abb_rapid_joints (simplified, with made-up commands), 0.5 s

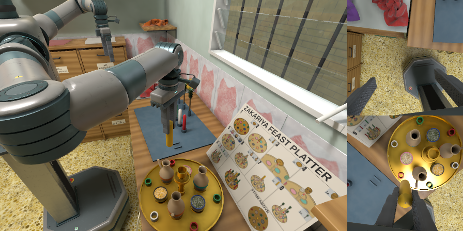R joints 109 85 -106 118 -87 92 -83, 441 -508 237, 0 1 -100, -90 -43 0, 27. L joints 113 47 -96 135 -71 87 -93, 415 195 325, 0 0 -100, 0 -100 0, 128. Torso joints 807. Base. Camera 204 -938 633, 42 70 -57, 86 -51 0
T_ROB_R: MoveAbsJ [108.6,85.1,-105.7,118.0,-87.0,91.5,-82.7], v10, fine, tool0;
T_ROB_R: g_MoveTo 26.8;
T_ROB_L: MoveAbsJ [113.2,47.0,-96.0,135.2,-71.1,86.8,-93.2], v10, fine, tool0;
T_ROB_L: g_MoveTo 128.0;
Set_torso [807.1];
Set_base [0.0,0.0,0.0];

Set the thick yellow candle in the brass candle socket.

T_ROB_R: MoveAbsJ [108.0,92.1,-101.5,105.6,-89.0,96.3,-101.8], v300, fine, tool0;
T_ROB_R: g_MoveTo 16.9;
T_ROB_L: MoveAbsJ [113.2,47.1,-96.1,135.1,-71.2,86.8,-93.3], v10, fine, tool0;
Set_base [0.2,0.1,0.0];
